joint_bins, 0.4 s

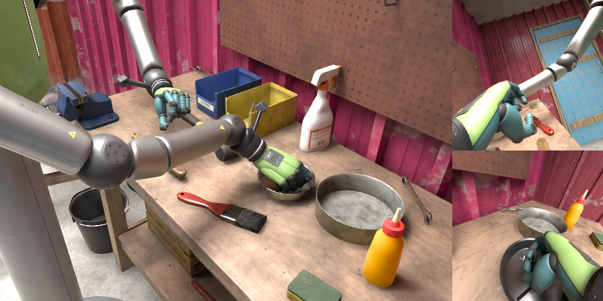R joints 48 -11 -72 46 -10 -62 115, 666 126 11, 37 29 -89, 82 -55 16, 0, tips 18 35 105, 19 56 108, 6 44 68, -10 41 61, -21 40 55. L joints 43 76 -98 115 40 41 25, 347 159 133, 21 -80 -56, -49 41 -77, 11, tips 18 -28 107, 17 -65 108, 6 -43 74, -9 -40 66, -21 -39 59. Camera 570 -672 636, -8 83 -56, 100 10 0

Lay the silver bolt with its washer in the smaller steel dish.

132 133 120 136 137 122 130 12 128 126 128 128 128 128 128 128 128 128 128 128 128 128 128 128 128 128 128 128 128 128 29 128 128 128 128 128 128 128 128 128 128 128 128 128 128 128
